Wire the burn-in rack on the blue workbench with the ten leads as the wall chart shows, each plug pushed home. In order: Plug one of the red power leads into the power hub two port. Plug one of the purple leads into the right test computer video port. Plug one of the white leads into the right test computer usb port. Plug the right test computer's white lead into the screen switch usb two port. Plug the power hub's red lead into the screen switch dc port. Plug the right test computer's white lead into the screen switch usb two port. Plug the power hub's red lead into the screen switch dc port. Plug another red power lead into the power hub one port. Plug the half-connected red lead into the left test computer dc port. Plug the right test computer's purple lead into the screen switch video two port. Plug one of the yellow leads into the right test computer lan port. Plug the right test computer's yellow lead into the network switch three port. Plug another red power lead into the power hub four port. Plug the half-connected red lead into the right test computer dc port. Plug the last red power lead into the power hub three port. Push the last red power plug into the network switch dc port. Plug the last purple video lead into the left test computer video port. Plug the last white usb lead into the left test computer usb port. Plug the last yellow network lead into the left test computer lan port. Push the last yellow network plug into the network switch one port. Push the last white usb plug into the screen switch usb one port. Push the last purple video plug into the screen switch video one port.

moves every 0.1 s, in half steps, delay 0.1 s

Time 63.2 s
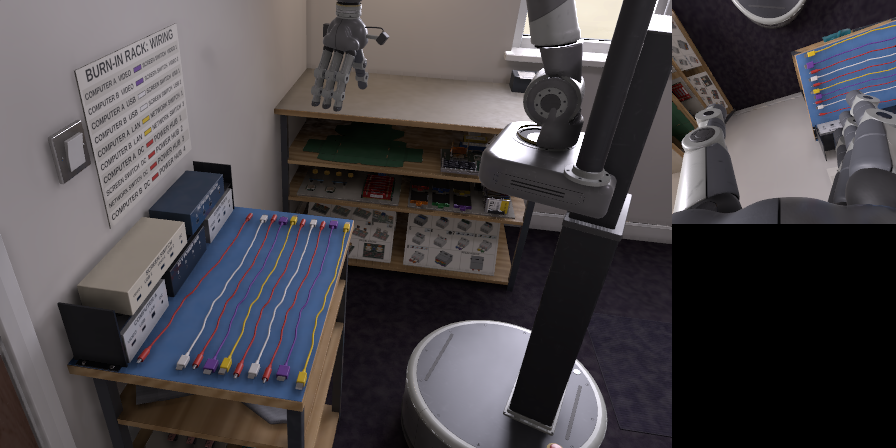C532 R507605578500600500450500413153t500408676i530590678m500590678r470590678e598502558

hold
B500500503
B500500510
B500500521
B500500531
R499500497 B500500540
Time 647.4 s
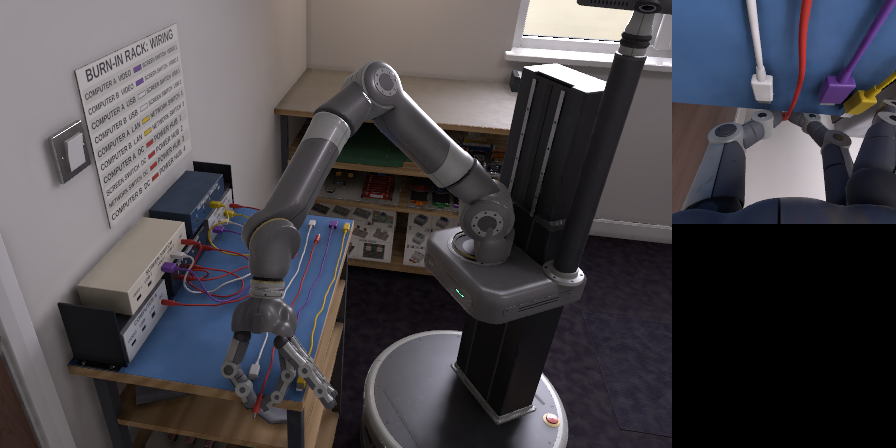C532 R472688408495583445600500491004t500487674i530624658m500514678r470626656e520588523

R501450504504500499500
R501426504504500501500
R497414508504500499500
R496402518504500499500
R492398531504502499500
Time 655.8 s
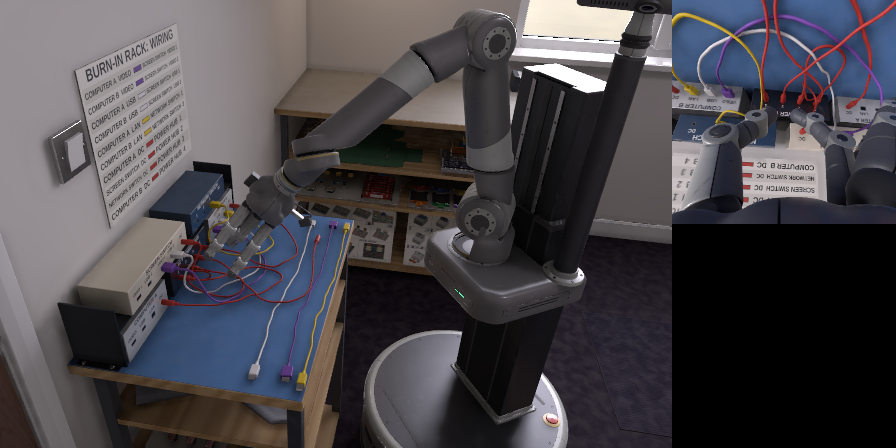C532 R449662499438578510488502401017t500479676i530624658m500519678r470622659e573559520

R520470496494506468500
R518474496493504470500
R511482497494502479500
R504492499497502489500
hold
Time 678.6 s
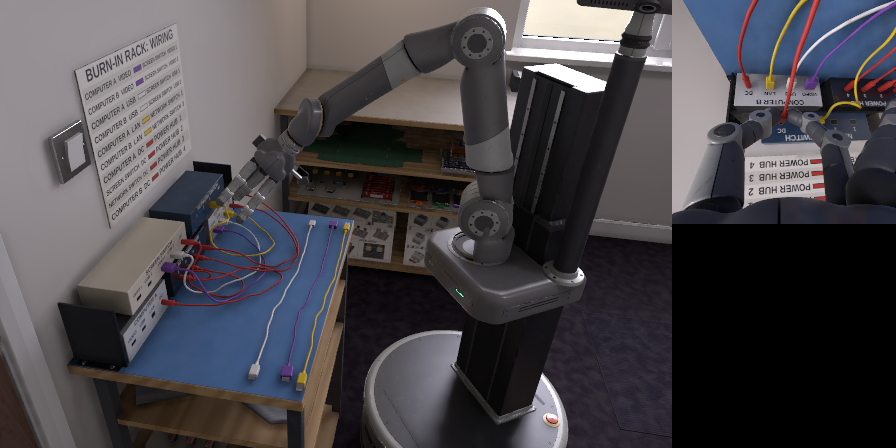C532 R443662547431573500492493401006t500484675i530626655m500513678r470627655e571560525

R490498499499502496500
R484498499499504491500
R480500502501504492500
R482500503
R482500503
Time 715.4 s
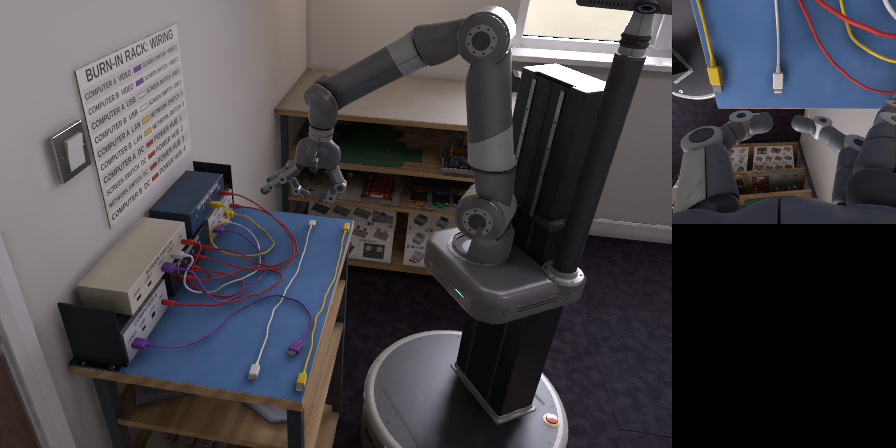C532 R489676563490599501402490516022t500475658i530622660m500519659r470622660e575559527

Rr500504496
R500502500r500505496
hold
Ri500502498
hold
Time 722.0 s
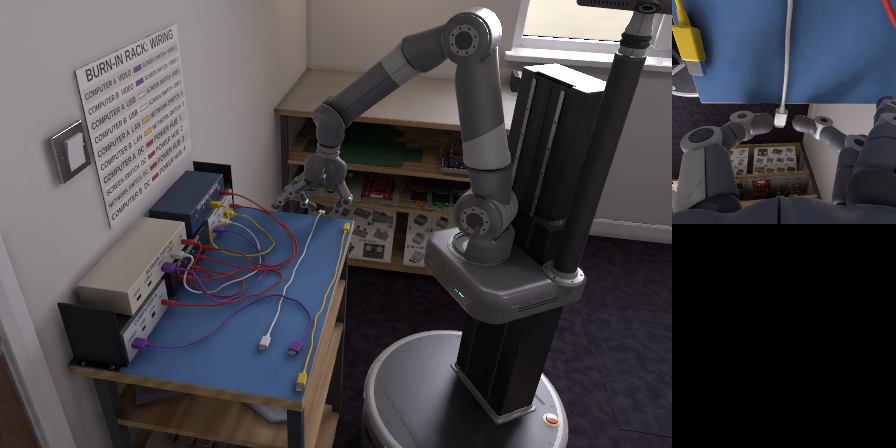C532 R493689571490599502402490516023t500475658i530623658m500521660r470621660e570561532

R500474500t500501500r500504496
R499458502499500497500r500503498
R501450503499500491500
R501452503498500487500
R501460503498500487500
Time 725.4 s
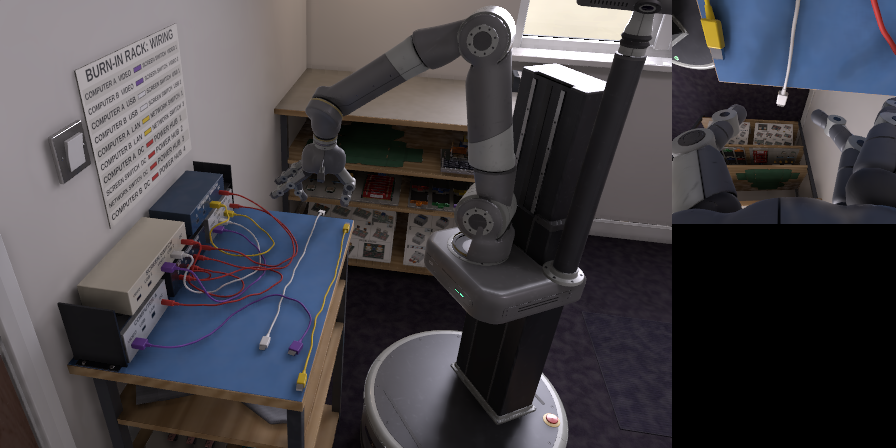C532 R494678571495597522401493509084t500438676i530625657m500545678r470624657e576559525

R501506496514496503500t500510500m500488500
R501506496514496503500t500510500m500488500
R501506496511498504500t500511500m500488500
R501506498509498503500t500512500m500495500
R501504498509498503500t500512500m500495500
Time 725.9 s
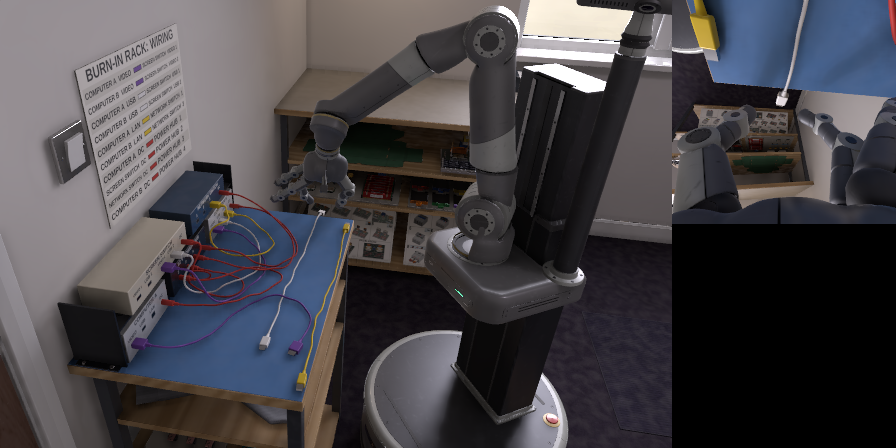C532 R494679570492594534401490505051t500453676i530625657m500527678r470624657e578558524

R501504498509498503500t500512500
R501504498508498503500t500512500
R501504498508498501500t500513500
R501504498506498500500t500504499m500493498r500499501
R501502498506500502500t500513496i500497503m500478492r500496503
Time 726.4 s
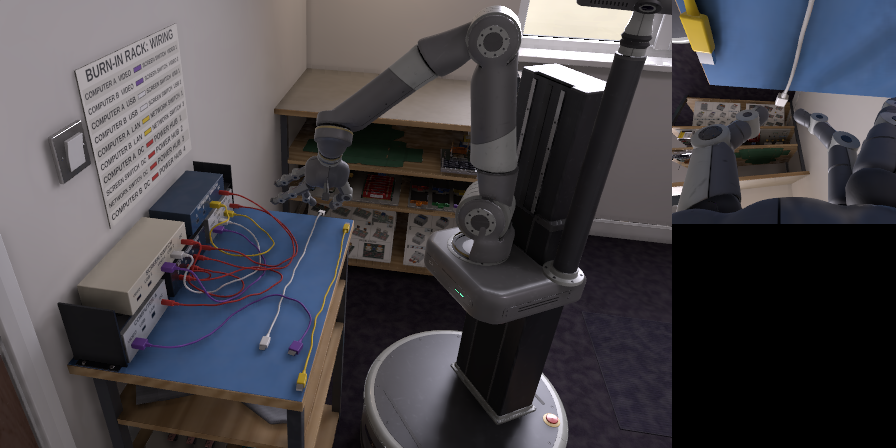C532 R494681570489591541401488502031t500470676i530625657m500524678r470624657e578558523

R501502498504500501500t500504499i500500499m500496499r500500499
R501502498504498501500t500512497i500498502m500490496r500497502
Rt500499502i500502498m500513505r500503497
R500500500500500500500t500497502m500511504
Rr500503498
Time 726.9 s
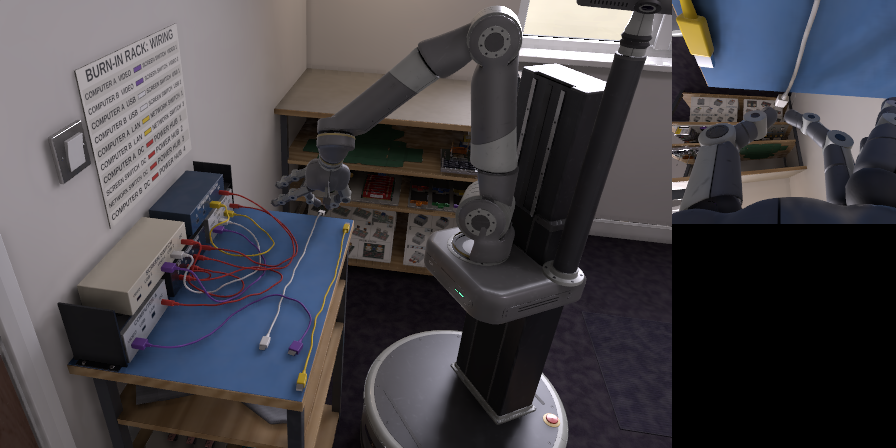C532 R494681569488589543401486501015t500478674i530624658m500516676r470623658e578558522

Ri500503497
Rm500502500
hold
hold
R501512498504498501500
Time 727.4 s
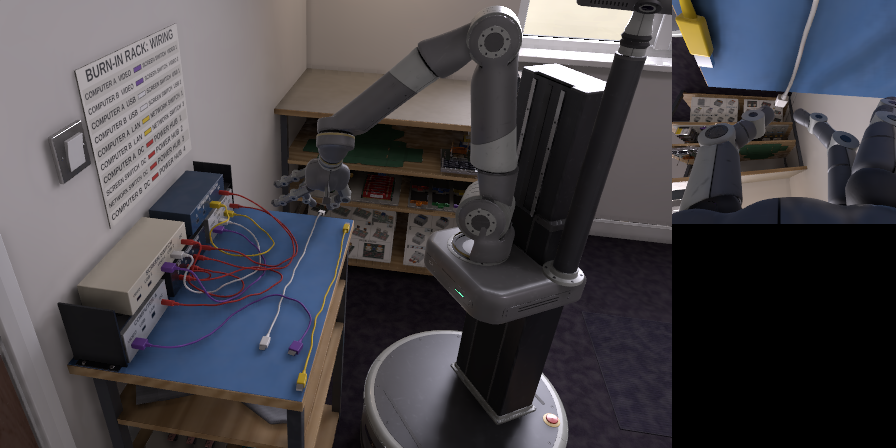C532 R494681570488589543401486501026t500474676i530622660m500524678r470625657e578558522

R500526494506496502500
R498530493506494502500
R499526496506494502500
R499516497
hold
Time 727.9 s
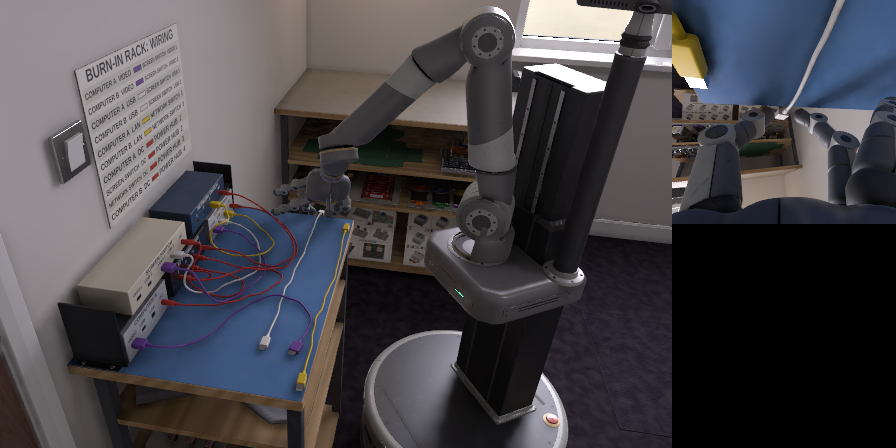C532 R494687568485587547401485496026t500474676i530622660m500524678r470625657e574559523

hold
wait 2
Rt500505500i500503497m500495500
hold
Rt500505500m500495500
Rt500505500i500503497m500495500
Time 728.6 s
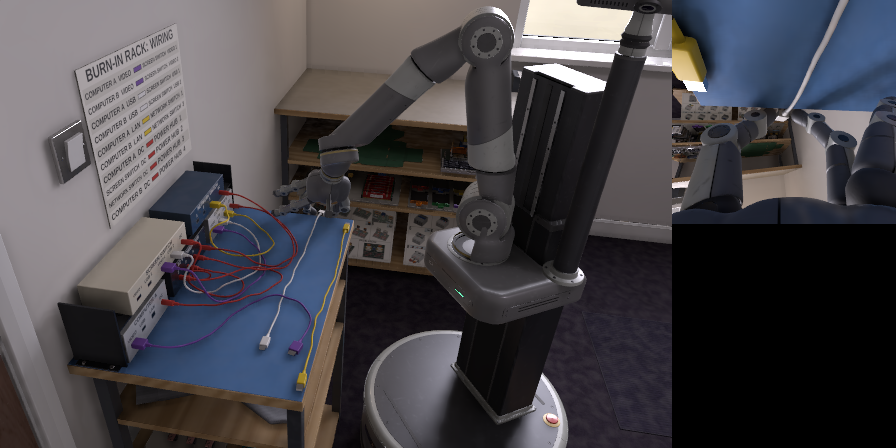C532 R494687568485587547401485496018t500478676i530621660m500519678r470625657e574559523

Rt500505500m500495500
Rt500502500m500498500
Rt500513495i500502498m500479491r500497502
Rt500526487i500499501m500460477r500494505
Rt500536479i500495504m500449464r500493506
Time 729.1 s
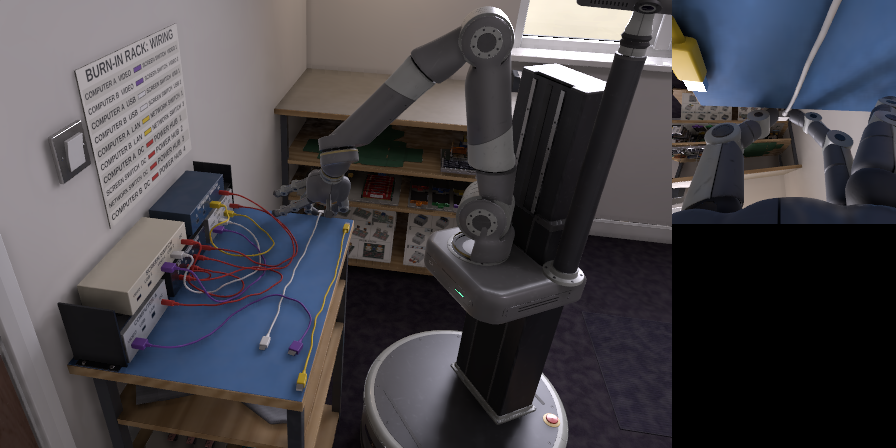C532 R494687568485587547401485496010t500482676i530619662m500515677r470622659e574559523

Ri500493505m500451465r500492506
Rt500536479i500492506m500450465r500492506
Ri500492505r500492506
Rt500535480i500492505r500492505
Ri500493504r500492505
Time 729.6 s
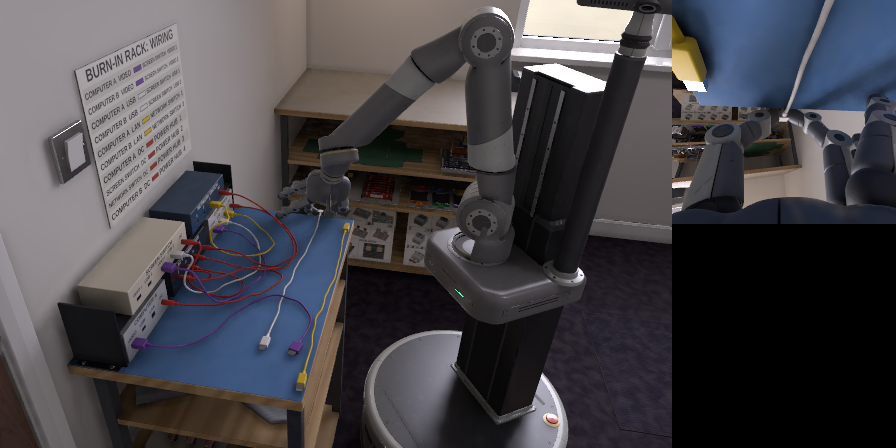C532 R494687568485587547401485496009t500483675i530609669m500515677r470610668e574559523

Ri500492504r500492505
Ri500515489r500517488
Ri500520485r500520485
Ri500519485r500518486
Ri500512489
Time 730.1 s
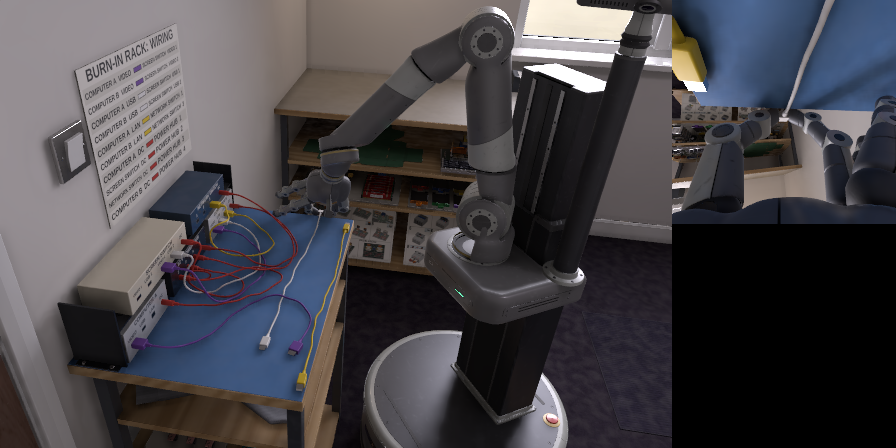C532 R494687568485587547401485496009t500483675i530624657m500515677r470623658e575559523

Ri500503497
Ri500500499
Ri500498502
hold
hold
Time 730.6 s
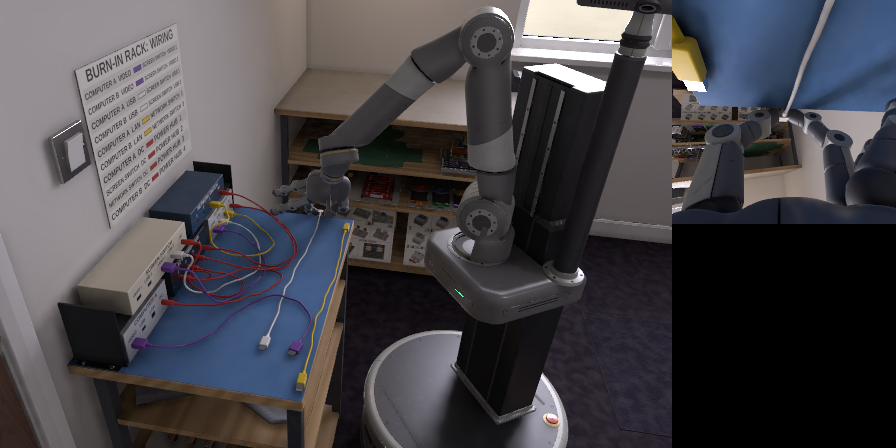C532 R494687568485587547401485496009t500483675i530627655m500515677r470626655e574559523

hold
R501476498
R499450496499500497500
R500430494499500496500
R495420490498500493500
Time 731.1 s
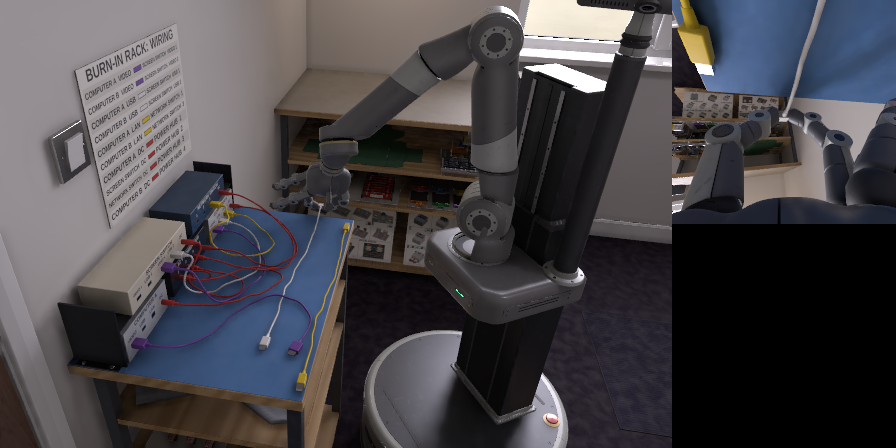C532 R494678568486587547401486496009t500483675i530626656m500515677r470626655e581558521

R485416468500500494500
R474420445501498496500
R463442420503486497500
R459466402503474499500
R456486393501466498500
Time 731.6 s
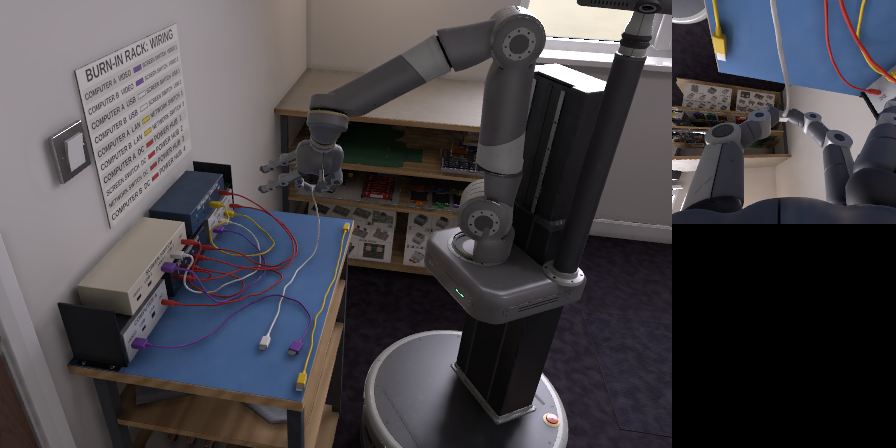C532 R486660551484587546402489485009t500483675i530626656m500515677r470626655e587558518

R456496391501458498500
R456500391501456498500
R456500391500454500500
R454500390500454500500
R456500393500454500500
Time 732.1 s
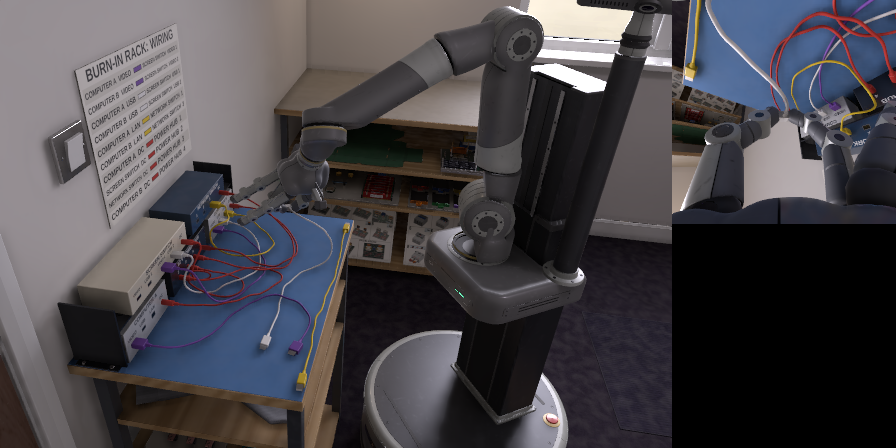C532 R473660520468587537416492446009t500483675i530626656m500515677r470626655e583558516

R456500393500454500500
R456502393500454500500
R454500392500454500500
R454500392500454500500
R456500393500454500500e451510501
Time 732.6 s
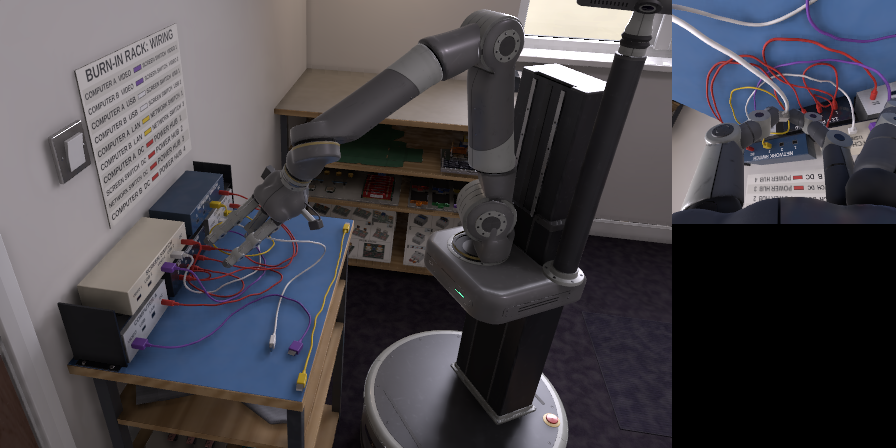C532 R461660489456587521447494416009t500483675i530626656m500515677r470626655e572559515

R455500394499454502500
R454500396499454502500
R454502392501454503500
R451504393501456504500
R449508399500460506500
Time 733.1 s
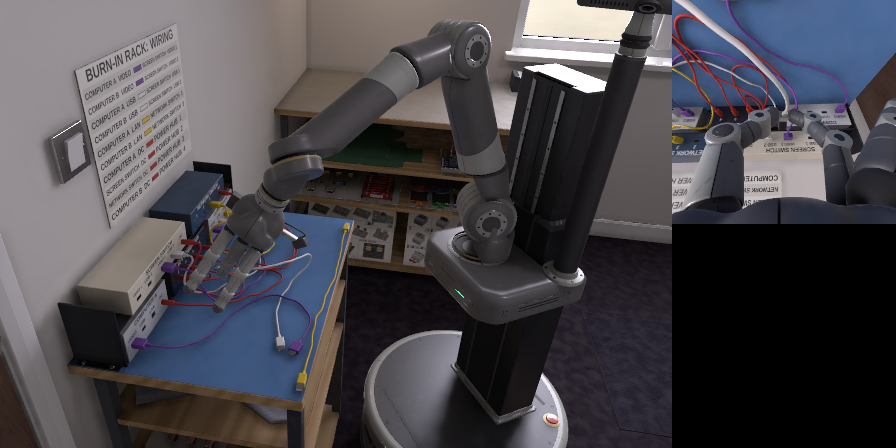C532 R448660459450586502487495401009t500483675i530626656m500515677r470626655e556564514

R447522411499472515500
R442540426501486523500
R444552448500494525500
R449556470501498522500
R457554490501500515500
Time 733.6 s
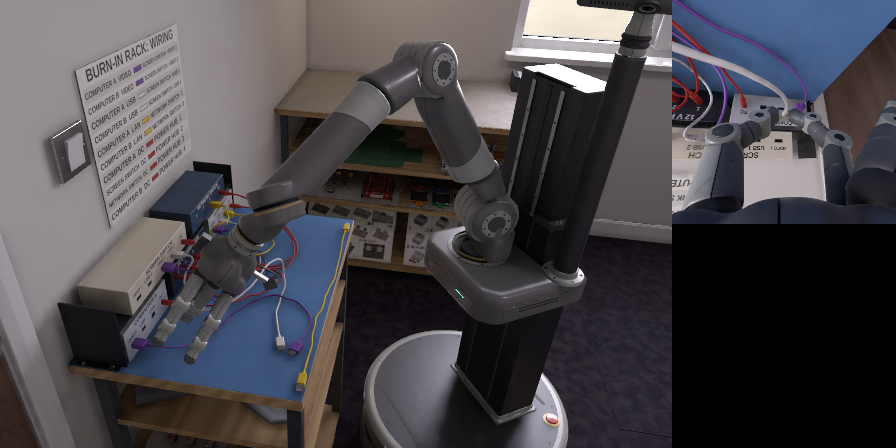C532 R433671441437577496501496400009t500483675i530626656m500515677r470626655e541572504

R464548501503500509500
R470540507502500507500
R476532509501500504500e477518494
R486518504501500503500e484510499
hold
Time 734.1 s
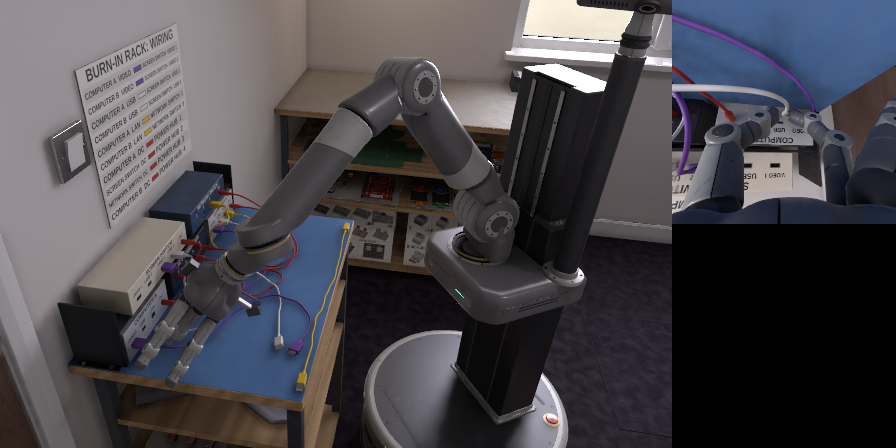C532 R426680442433574498501498400009t500483675i530626656m500515677r470626655e534578500

hold
hold
R499500502
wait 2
R491500501496502505500
R483500501491506508500
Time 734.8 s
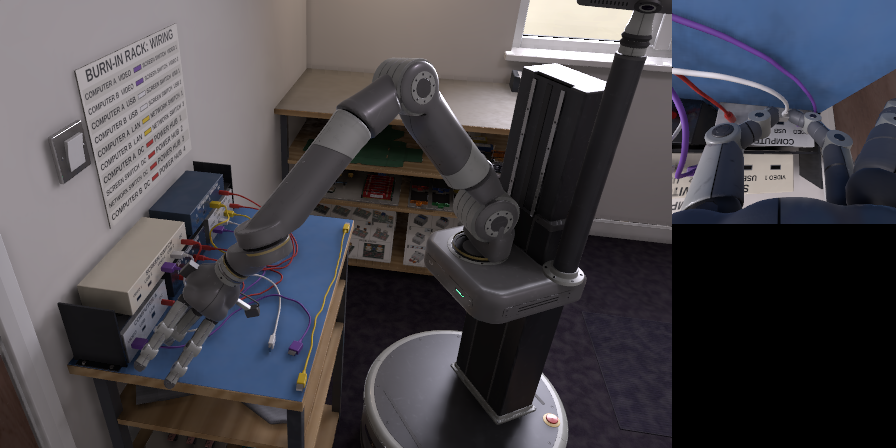C532 R425680442432573498501497400009t500483675i530626656m500515677r470626655e534578500

R481502500
R481500500497502503500
R482500504497502503500
R482502503
R482502504
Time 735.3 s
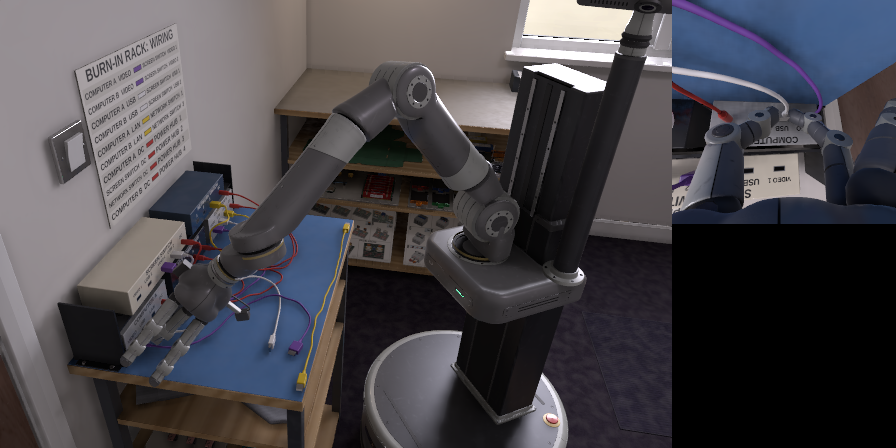C532 R420681442429571497498493400009t500483675i530626656m500515677r470626655e532579499

R479502506
R475502506
R471502505
R469502504
hold
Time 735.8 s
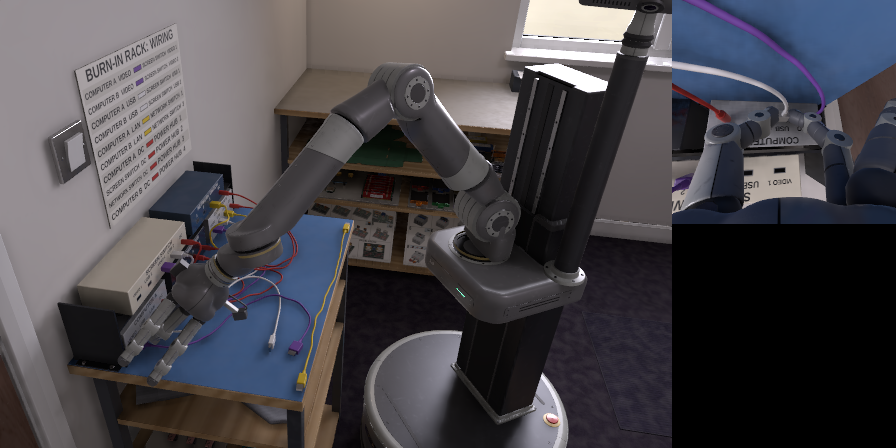C532 R419681442430571495499493400008t500482675i530626656m500514676r470626655e531580499

R470504507
R473504504
hold
hold
R471506505
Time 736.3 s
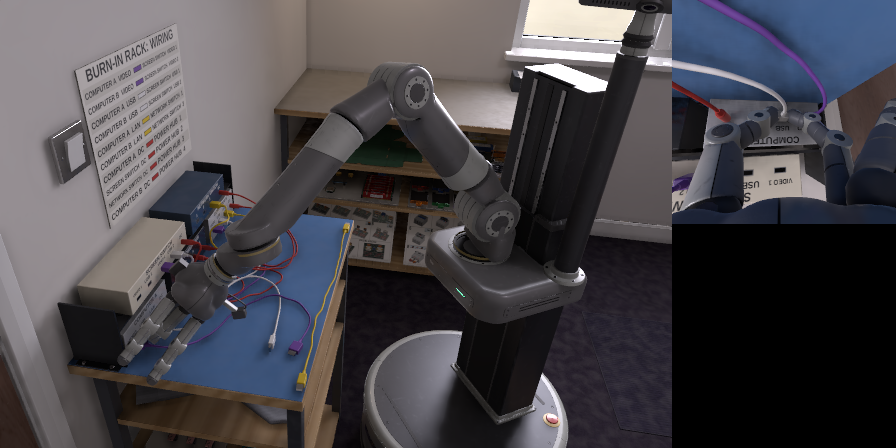C532 R419681442430571495500493400008t500482675i530626656m500513676r470626655e531580500

R466506506
hold
R466506506
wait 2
R478504503
R487504502
R498502499
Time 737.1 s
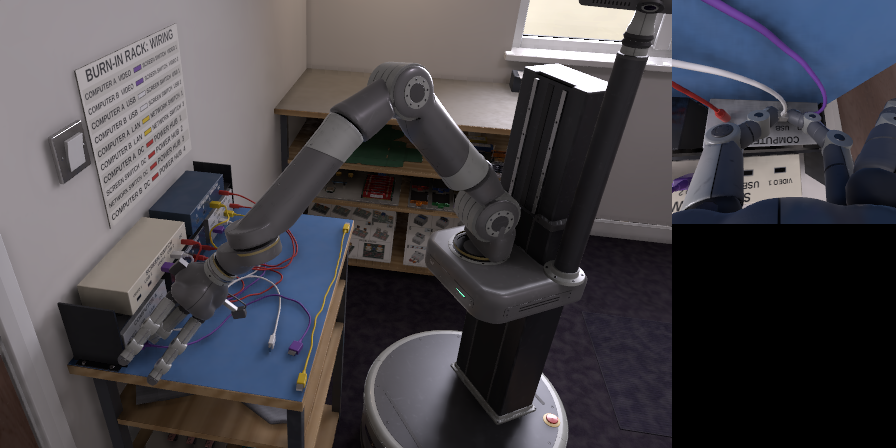C532 R419681442430571495500493400008t500482675i530626656m500513676r470626655e532580500

R506500500
R506500500
hold
hold
R505500497t500519491m500472486
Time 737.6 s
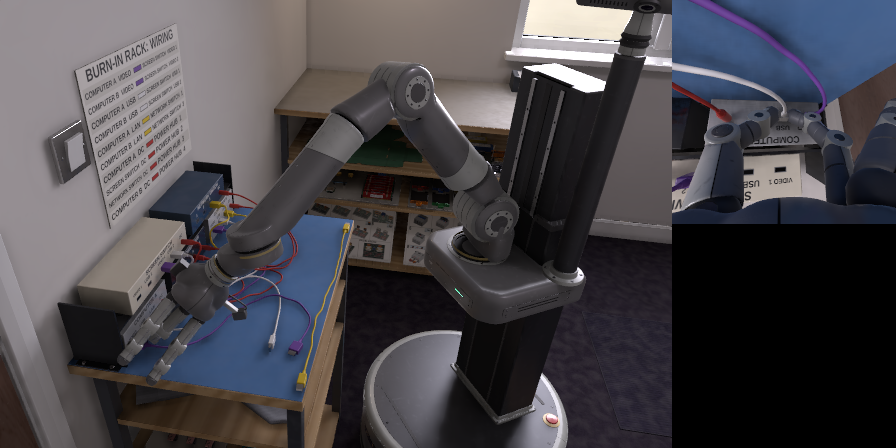C532 R419681442429570496499493400009t500482675i530626656m500514676r470626655e532579499

R506500500t500501500m500499500
Rt500499500m500501500
R504500499t500498500m500502500
hold
hold
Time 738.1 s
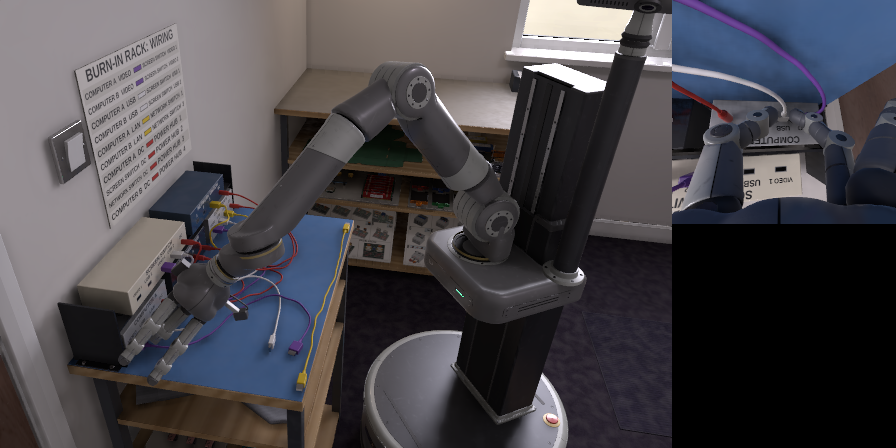C532 R420681442429571497498493400014t500479676i530626656m500517677r470626655e532579499

hold
Rt500500499m500500499
R507492498
R518478497
R535462495
R555452493m500501501
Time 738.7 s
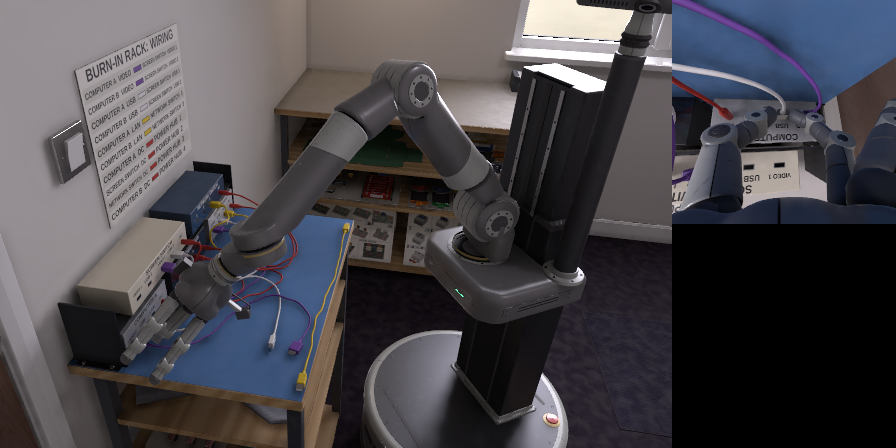C532 R422677442429571497498493400015t500479675i530626656m500517676r470626655e536576500

R564444490503504492500t500499500m500502501r500499501
R564438490505508478500t500499501i500499501m500503502
R554440490504512468500t500499501m500502501
R541444490504514461500m500502501r500499501
R530456491504512461500m500501500
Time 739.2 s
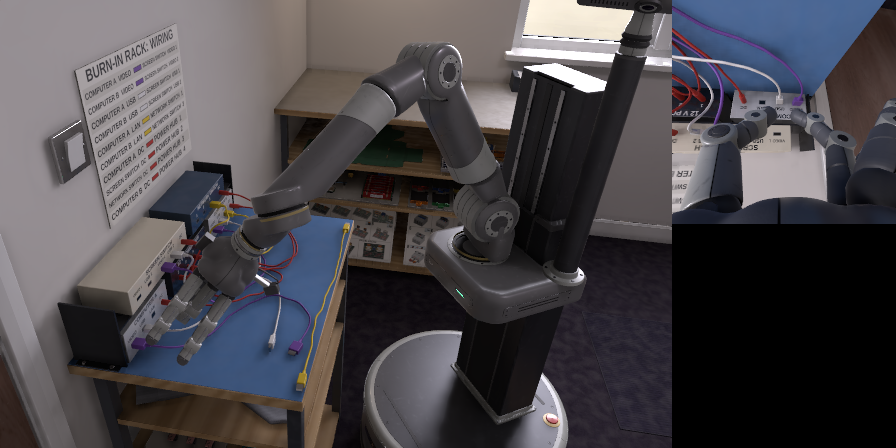C532 R439662439441581503491496400019t500478676i530625657m500519678r470626656e544571503

R521470494502510469500
R514482496500508481500
hold
hold
hold
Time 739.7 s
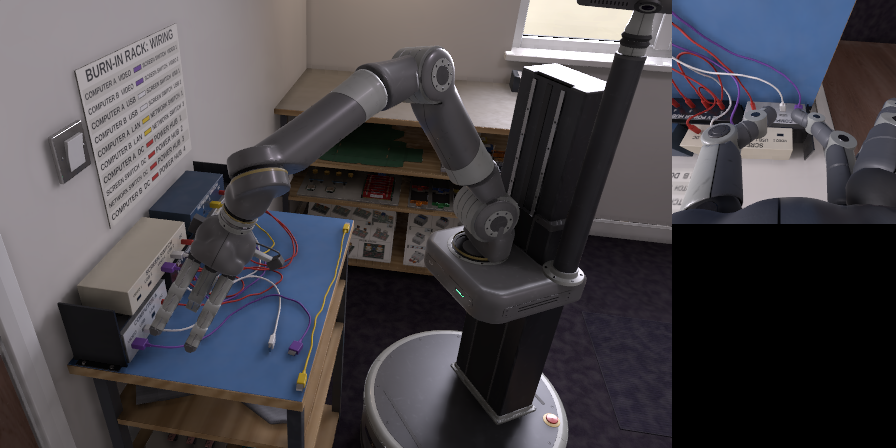C532 R443656438458590507484500401019t500478676i530625657m500520678r470625657e541573501

hold
R488512504497498509500t500502499m500497499
R476528509495496522500t500505498i500497502m500492497r500497502e508494515
R466542512492494531500t500502499i500499500m500497499r500499500
R460550512490494537500t500505499i500498502m500494498r500498502
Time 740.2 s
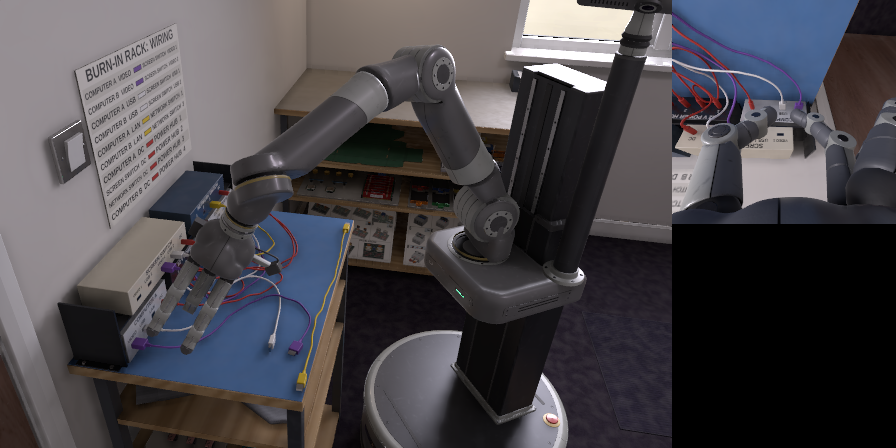C532 R439660439449586504486496401012t500480675i530623659m500516676r470623659e542572504

R458552511491494533500t500498501i500502498m500504502r500502498
R459552510492494525500
R461548508495496515500
R466540506499498508500
R473532504501500504500i500503497r500503497
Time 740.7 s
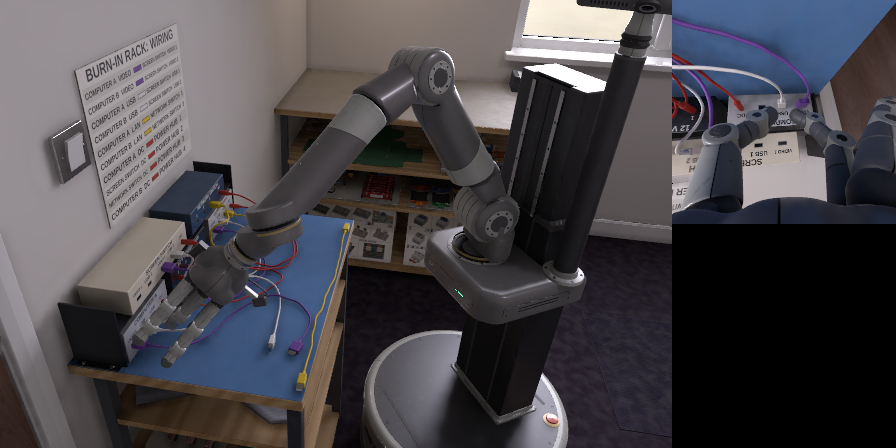C532 R428673442431572497491487401016t500479675i530620661m500518678r470619662e539574500

R480530504i500503497r500503497
R486526504499500502500i500503497r500506495
R491522501i500506494
Rr500505496
Rr500503497
